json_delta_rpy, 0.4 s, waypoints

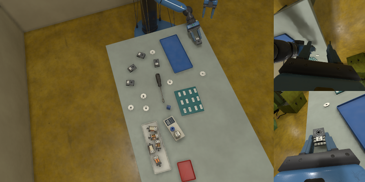R 598 -12 857, 86 -16 -49, -28 -94 -19, 39. L 512 137 929, 35 -36 -87, 71 70 0, 53. Base. Camera 1320 -875 2294, -39 15 -91, 53 84 -9

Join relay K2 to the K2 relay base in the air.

{"right": {"position": {"x": -20.6, "y": -13.0, "z": 11.5}, "rotation": {"roll": 20.5, "pitch": 1.7, "yaw": -16.0}, "grip": 0.31}, "left": {"position": {"x": 0.5, "y": -0.1, "z": -0.3}}, "base": {"forward": 0.0, "left": -0.1, "turn_left": 0.0}}
